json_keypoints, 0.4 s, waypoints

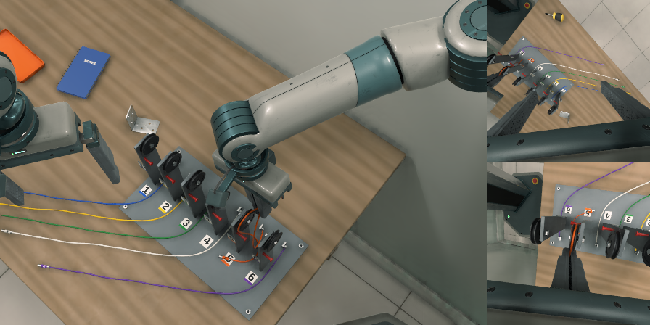R 441 232 160, -12 -10 -99, 79 60 -16, 2. L 465 516 390, 0 0 -100, 0 100 0, 128. Camera 134 303 1041, 42 -6 -91, -23 -97 -4
{"right": {"points": [456.1, 244.0, 278.4, 432.6, 225.8, 161.6, 449.9, 238.9, 158.2]}, "left": {"points": [465.4, 516.6, 510.3, 465.2, 590.4, 390.2, 465.2, 442.4, 390.5]}}

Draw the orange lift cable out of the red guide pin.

{"right": {"points": [492.4, 210.2, 248.9, 479.2, 177.2, 133.9, 494.6, 189.4, 130.4]}, "left": {"points": [466.0, 516.1, 510.6, 465.9, 590.0, 390.5, 465.8, 442.0, 390.7]}}
